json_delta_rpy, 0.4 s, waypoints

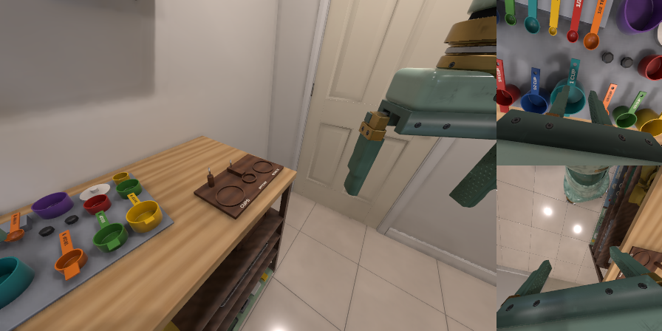R 383 -150 278, 0 0 -100, 0 100 0, 110. L 312 560 104, 0 -1 -100, 84 -54 1, 36. Base. Camera 209 14 408, 82 13 -55, 15 -99 0

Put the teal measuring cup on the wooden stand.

{"right": {"position": {"x": 0.1, "y": -0.1, "z": -0.1}}, "left": {"position": {"x": -2.6, "y": 28.1, "z": -7.5}, "rotation": {"roll": 0.3, "pitch": -0.1, "yaw": 1.3}}, "base": {"forward": 0.0, "left": 0.1, "turn_left": 0.0}}
